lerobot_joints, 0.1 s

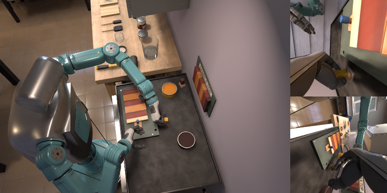R joints 42 49 -18 136 72 -78 -44, 439 -179 1097, 64 1 -77, 0 100 0, 52, tips 15 13 124, 21 80 125, 4 81 125. L joints 93 17 -99 80 93 -27 -59, 581 -61 1001, 62 -18 -77, 28 96 -1, 13, tips 16 -27 124, 15 -65 125, 7 -45 63. Torso joints 334. Base. Camera 465 -576 2126, 2 52 -85, 98 -16 -7
{"right_j1.pos": 41.6, "right_j2.pos": 49.4, "right_j3.pos": -18.0, "right_j4.pos": 135.5, "right_j5.pos": 72.3, "right_j6.pos": -77.7, "right_j7.pos": -44.5, "right_grip.pos": 54, "right_thumb_x.pos": 15.1, "right_thumb_y.pos": 13.0, "right_thumb_z.pos": 124.1, "right_index_x.pos": 20.7, "right_index_y.pos": 79.8, "right_index_z.pos": 124.7, "right_middle_x.pos": 3.7, "right_middle_y.pos": 80.7, "right_middle_z.pos": 125.1, "left_j1.pos": 92.6, "left_j2.pos": 17.4, "left_j3.pos": -98.9, "left_j4.pos": 80.4, "left_j5.pos": 92.5, "left_j6.pos": -27.2, "left_j7.pos": -59.4, "left_grip.pos": 13, "left_thumb_x.pos": 15.8, "left_thumb_y.pos": -26.7, "left_thumb_z.pos": 124.0, "left_index_x.pos": 15.2, "left_index_y.pos": -64.5, "left_index_z.pos": 124.9, "left_middle_x.pos": 6.8, "left_middle_y.pos": -44.6, "left_middle_z.pos": 62.8, "t1.pos": 333.7, "forward.pos": 0.0, "left.pos": 0.0, "turn_left.pos": 0.0}

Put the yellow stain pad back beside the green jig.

{"right_j1.pos": 41.6, "right_j2.pos": 49.4, "right_j3.pos": -18.0, "right_j4.pos": 135.6, "right_j5.pos": 72.3, "right_j6.pos": -77.7, "right_j7.pos": -44.5, "right_grip.pos": 55, "right_thumb_x.pos": 15.2, "right_thumb_y.pos": 12.4, "right_thumb_z.pos": 124.1, "right_index_x.pos": 20.7, "right_index_y.pos": 80.0, "right_index_z.pos": 124.7, "right_middle_x.pos": 3.7, "right_middle_y.pos": 80.8, "right_middle_z.pos": 125.0, "left_j1.pos": 92.7, "left_j2.pos": 17.4, "left_j3.pos": -98.9, "left_j4.pos": 80.5, "left_j5.pos": 92.5, "left_j6.pos": -27.3, "left_j7.pos": -59.2, "left_grip.pos": 21, "left_thumb_x.pos": 15.8, "left_thumb_y.pos": -20.7, "left_thumb_z.pos": 124.0, "left_index_x.pos": 15.2, "left_index_y.pos": -70.5, "left_index_z.pos": 124.9, "left_middle_x.pos": 6.8, "left_middle_y.pos": -44.6, "left_middle_z.pos": 64.8, "t1.pos": 333.7, "forward.pos": 0.0, "left.pos": 0.1, "turn_left.pos": 0.0}
